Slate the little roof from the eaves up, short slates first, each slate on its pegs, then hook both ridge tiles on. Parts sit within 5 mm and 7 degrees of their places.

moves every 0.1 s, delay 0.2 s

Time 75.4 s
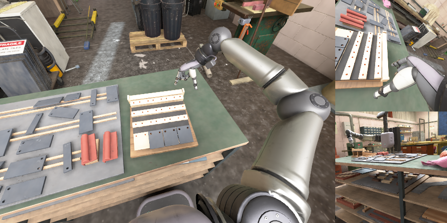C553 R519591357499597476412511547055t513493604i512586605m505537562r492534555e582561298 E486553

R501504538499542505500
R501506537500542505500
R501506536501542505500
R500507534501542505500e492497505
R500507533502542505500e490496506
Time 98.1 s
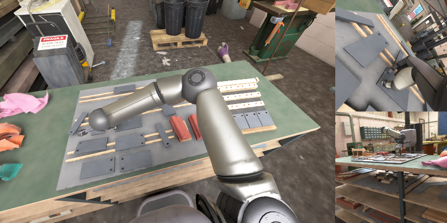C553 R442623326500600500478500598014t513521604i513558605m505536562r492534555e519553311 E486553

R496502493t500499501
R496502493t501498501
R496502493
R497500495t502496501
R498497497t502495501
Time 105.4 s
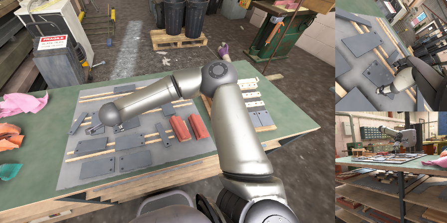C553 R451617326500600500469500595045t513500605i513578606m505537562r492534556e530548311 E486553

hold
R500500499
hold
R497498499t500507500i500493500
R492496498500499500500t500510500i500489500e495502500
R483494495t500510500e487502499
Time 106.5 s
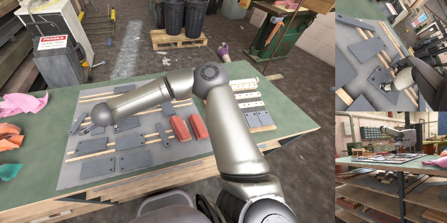C553 R444617324500600500467500594023t513513605i513562606m505537562r492534556e525550311 E486553

R498502499t500502500i500497500
Rt500503499i500496499
Rt500503500i500501500
hold
R500501499
R500506499
R499511499
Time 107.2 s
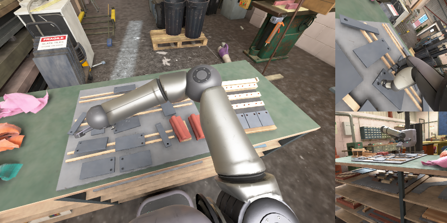C553 R441618324500600500466500594014t513520604i513557605m505537562r492534556e521551310 E486553

R499513499
R499512499
R499509499
R500505499
R500503498
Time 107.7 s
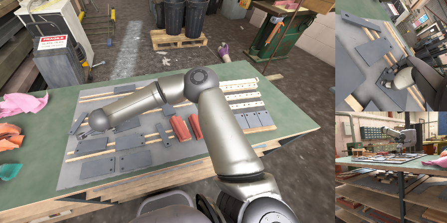C553 R441622324500600500466500594014t513521605i513557605m505537562r492534556e520553311 E486553

R500503497500501500500i499501500
R500503494
R500503491t500499500
R500503488
R501503486
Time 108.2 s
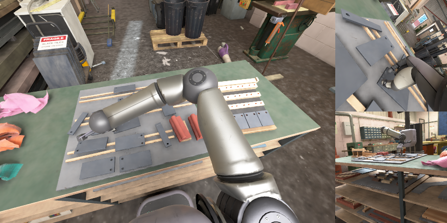C553 R440623323500600500466500594013t512522604i513559605m505537562r492534556e519553311 E486553

R501503486t501497501i501497500
R501503487i501496500e498503500
R500503489i501495500
R500503491i500495499
R500501493i500494499
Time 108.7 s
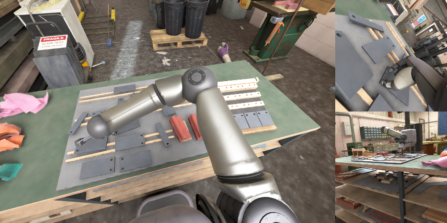C553 R441623319500600501467499594015t512522604i512561606m505537562r492534556e519552310 E486553

R500498495t500500499i501493499
R500493497
R500488498t500501500
R500489499i500501500
Ri500503500
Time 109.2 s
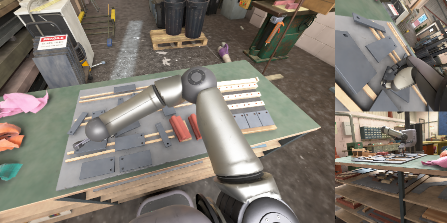C553 R441622317500600500466500594014t513520604i513556605m505537562r492534556e519552310 E486553

hold
hold
hold
R502496501500498500500t500496499i500504500
R505493504500495500500t500488499i500513500
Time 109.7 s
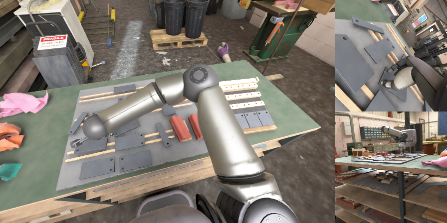C553 R441620317500600500466500594014t513520605i513558605m505537562r492534556e519550310 E486553

R513488510500492500500t500480500i500520501
R520486516500490500500
R525488519500489500500i500510500e539497505
R525493519500488500500
R519502514500490500500
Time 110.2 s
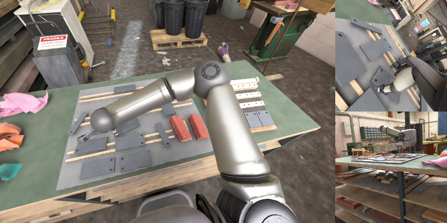C553 R445616320500600500458500591042t513502605i513577606m505537562r492534556e525549310 E486553

R512509509
R505510503
R501506501500499500500
hold
hold
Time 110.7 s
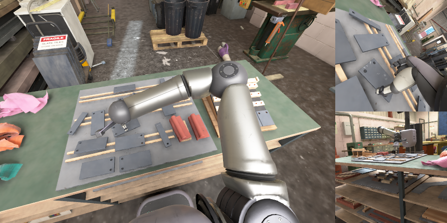C553 R452617325500600500449500586045t513500605i513579606m505537562r492534556e536550312 E486553

hold
R501503499500503499500
R503507499500505499500
R503510499500505499500
R502511499
R500512500
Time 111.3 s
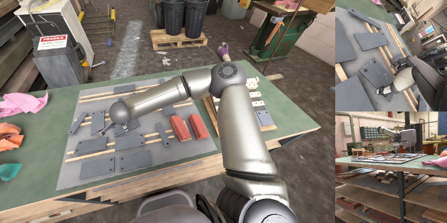C553 R452619325500600500450500587045t513500605i513579606m505537562r492534556e535550312 E486553

R500512499
R500509499
R500506499
hold
hold
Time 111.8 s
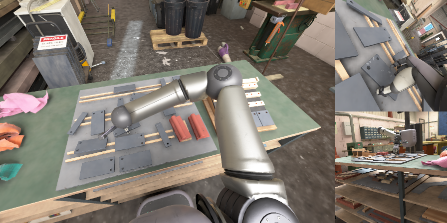C553 R453624325501600500453501588045t513500605i513579606m505537562r492534556e534552313 E486553

hold
Rt500503500i500497500
Rt500504500i500496500
hold
Rt500503500i500496500
Rt500503500i500496500
Ri500496500
Rt500503500i500501500
Rt500498500i499500500
Rt500503500i500495500m500500499r500500499
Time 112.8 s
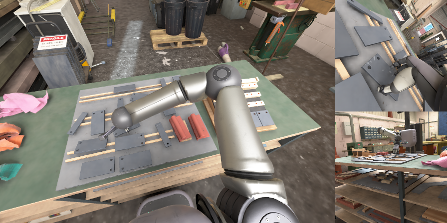C553 R453624325501600500453501588038t513505605i513575605m505537562r492534556e534552313 E486553

R499500500t500508500i500489500m500500497r500500498
Rt500512500i501487500
Rm500500497r500500497
R500501499t500512499i501488499m500500497
Rr500500498
Rm500500497r500500498
Rt501511499r500500498
hold
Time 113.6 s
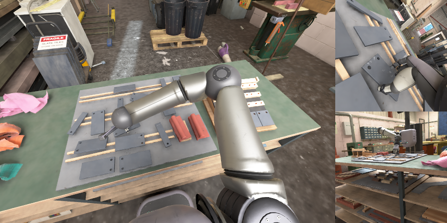C553 R452624325501600500453500588035t513507605i513572605m505537557r492534551e534552313 E486553

Rm500500498r500500498
hold
R500499499
R500498499m500501498r500501498
R500495499
R500492499
R499488499e503498500
R499487499t500513499i501486499r500501499
R499488500t500513499i501487499
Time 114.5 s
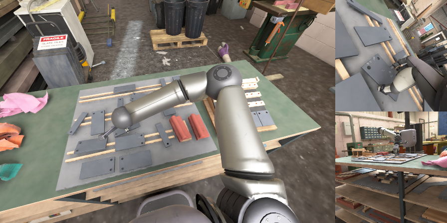C553 R453623325501600500453501588034t513508604i513571605m505538553r492535547e534552312 E486553

hold
R500495499t501514499
R500497499
hold
hold
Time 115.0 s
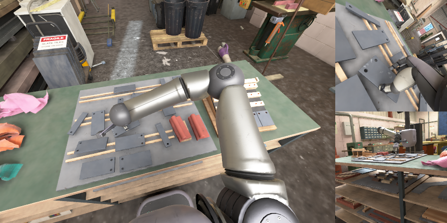C553 R452620325501600500453501588031t512509605i513567605m505538553r492536546e535551312 E486553

R500494500499499500500
R500490501499496500500
R501486502499492501500
R501486503499488501500
R502487505499483501500
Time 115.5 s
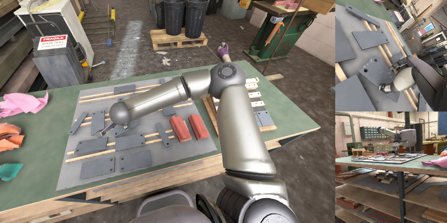C553 R453619325501600499452501588031t512509605i513567605m505538553r492536546e536551312 E486553

R503489507498480500500
R503491510498478500500
R504493511497477500500t502514498
R504494513498477500500e517510501
R505495513498477500500e514513502
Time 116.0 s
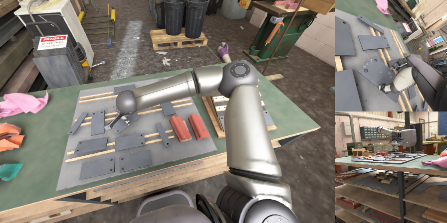C553 R454614328501600497432503574031t512509605i513567605m505538553r492536546e543550312 E486553

R505496514498477500500
R505497515498477500500
R505498516498477500500
R505498516498477500500
R505499515498477499500
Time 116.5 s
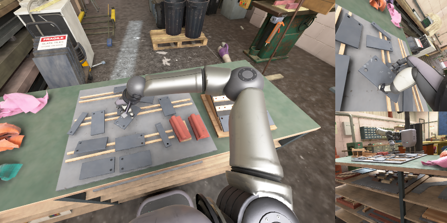C553 R456613334502600493412505548031t513509605i513568606m505538553r492536546e548554312 E486553

R505500515498477499500
R504501513498477499500
R504502513499477499500
R504503511499476499500e485518504
R503504509499477499500e484517503
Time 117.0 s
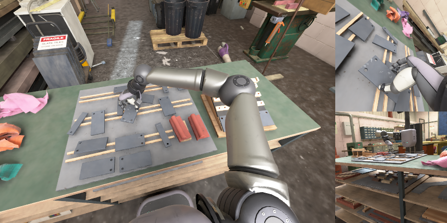C553 R458613340506599491402507517031t513509605i513568606m505538553r492536546e547562314 E486553

R502505507499479499500
R501506505499482499500
R501508504499486499500
R501509502500491499500
R500507501500495499500
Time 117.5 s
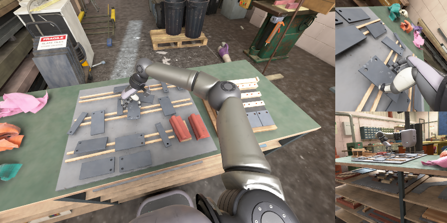C553 R460615345510599491401508485031t513509605i513568606m505538553r492536546e541568315 E486553

R500503499
hold
hold
hold
R500503499
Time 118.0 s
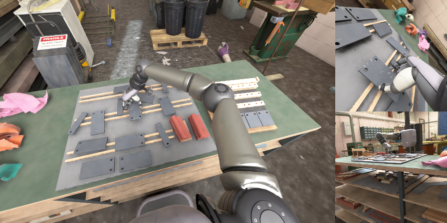C553 R460618345511599492403509477031t513509605i513568606m505538553r492536546e538569315 E486553

R500507499
R500509499
R499507499
R499504499
hold
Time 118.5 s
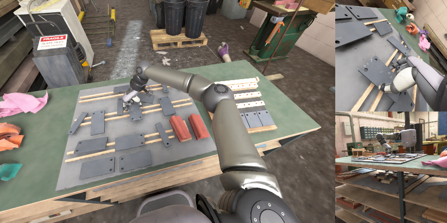C553 R460620345511599492403509477031t513509605i513568606m505538553r492536546e538570315 E486553

hold
R500499499
hold
Rt502514498i500488498
hold
hold
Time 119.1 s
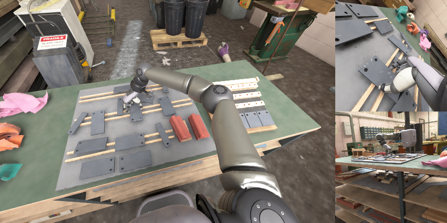C553 R460621345511599492403509477031t513509605i513568606m505538553r492536546e538571315 E486553

hold
hold
R499498498
hold
hold
hold
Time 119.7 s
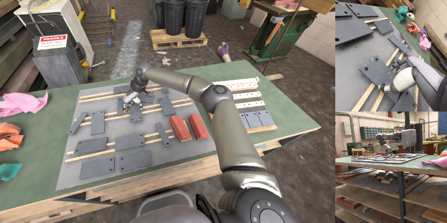C553 R460621345511599492403509477031t514509605i512568605m505538553r492536546e538571315 E486553

R500499498t500510499i501491499
Rt500503500i500497500
Rt500499500i500501500
Rt500498500i500502500
Rt500496500i500504500
Rt500492500i500509500m500499503r500499503
Rt499492500i500509500m500500505r500498505
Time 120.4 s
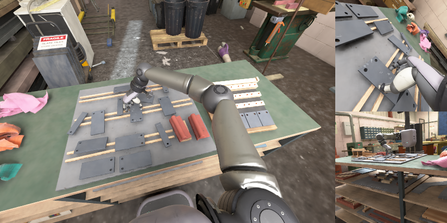C553 R460621345511599492403509477032t514509605i512568605m505538553r492536546e538571315 E486553

Rm500500505r500498507
Ri501503500m500500505
Rm500500504r500500504
Rm500499504
hold
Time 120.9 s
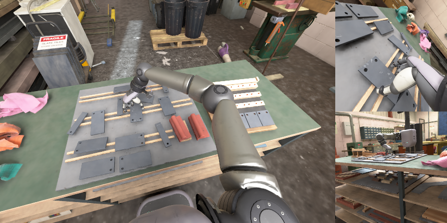C553 R460621345511599492403509477045t513500605i512578605m505537558r492534553e538571315 E486553

Rr500500501
R499497499
R499494499
R499489499
R500485499
